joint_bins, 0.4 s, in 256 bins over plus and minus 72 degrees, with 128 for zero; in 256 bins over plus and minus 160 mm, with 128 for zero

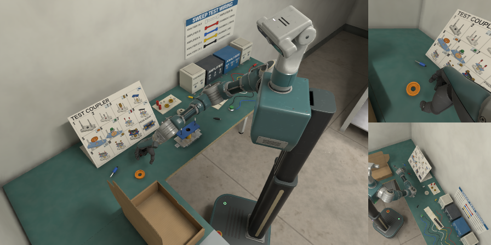R joints 47 17 -74 87 18 -61 81, 563 107 79, 0 31 -95, 100 -3 -1, 35, tips 15 13 125, 15 83 126, 6 44 73, -10 41 65, -21 39 59. Torso joints 806. Base. Camera 167 746 1113, 20 -66 -72, -96 -29 0

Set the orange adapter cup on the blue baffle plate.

127 126 128 122 127 133 127 107 128 124 128 128 130 128 128 128 128 128 128 129 128 128 128 128 128 128 128
